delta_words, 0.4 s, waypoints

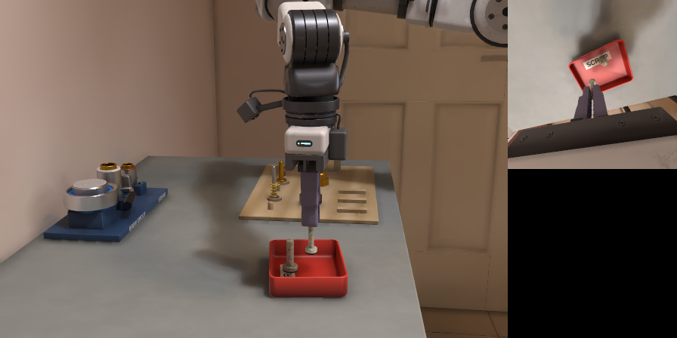R 68 260 738, 0 100 0, 22 0 97, 5. Base. Camera 360, 0 26 97, 100 2 0

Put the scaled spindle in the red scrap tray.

R left 3 down 32 away 2 close 5
